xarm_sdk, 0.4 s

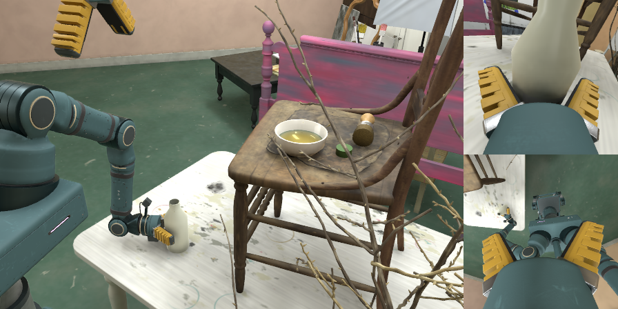R 388 63 1387, 0 0 -100, 0 -100 0, 87. L 221 516 647, 97 25 1, 25 -97 3, 87. Camera 795 -437 1557, -32 80 -50, 93 37 -1
right.set_servo_cartesian([388.2, 63.0, 1387.4, -180.0, 0.0, 0.1])
right.set_gripper_position(848)
left.set_servo_cartesian([221.5, 515.8, 646.7, 76.3, -88.5, 118.4])
left.set_gripper_position(847)

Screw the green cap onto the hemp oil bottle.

right.set_servo_cartesian([388.1, 62.8, 1387.5, -180.0, 0.0, 0.1])
left.set_servo_cartesian([197.1, 511.1, 707.7, 116.9, -88.3, 77.9])
